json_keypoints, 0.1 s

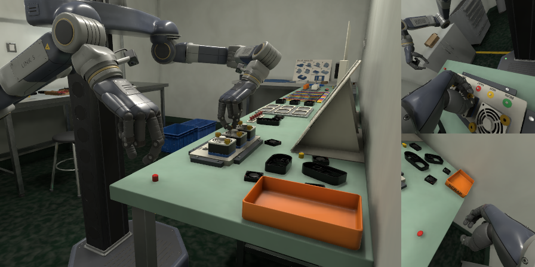R 452 -414 100, -1 0 -100, 100 0 -1, 24, tips 15 28 125, 24 66 126, 7 66 126, -10 40 66, -21 39 59. L 464 -3 69, 1 -1 -100, 58 82 0, 7, tips 15 -37 124, 23 -59 125, 6 -58 125, -10 -42 56, -22 -42 51. Base. Camera 775 -791 267, -45 85 -26, 88 47 0
{"right": {"points": [453.1, -414.4, 219.5, 430.3, -414.4, 99.7, 474.0, -414.5, 99.4], "thumb": [14.7, 27.5, 124.6], "index": [23.8, 65.9, 125.7], "middle": [6.7, 66.4, 125.5], "ring": [-9.5, 39.8, 65.8], "little": [-20.9, 39.3, 59.3]}, "left": {"points": [462.9, -2.2, 189.4, 471.8, 8.1, 69.4, 456.2, -14.1, 69.4], "thumb": [15.3, -36.5, 123.8], "index": [23.4, -59.0, 124.9], "middle": [5.6, -58.3, 124.5], "ring": [-9.9, -42.5, 56.0], "little": [-21.9, -42.0, 50.6]}, "base": [0.0, 0.0, 0.000]}

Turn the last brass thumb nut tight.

{"right": {"points": [452.8, -414.7, 219.4, 430.0, -414.7, 99.5, 473.9, -414.8, 99.2], "thumb": [14.5, 27.2, 124.8], "index": [23.7, 65.9, 125.8], "ring": [-9.6, 39.9, 65.8], "little": [-21.0, 39.2, 59.0]}, "left": {"points": [463.4, -4.5, 189.8, 472.7, 0.4, 69.8, 454.9, -8.8, 69.7], "thumb": [15.3, -48.4, 119.8], "index": [22.4, -53.8, 123.7], "middle": [5.5, -53.6, 122.7], "ring": [-9.9, -42.8, 55.7], "little": [-21.6, -42.1, 50.3]}, "base": [-0.1, 0.1, 0.000]}
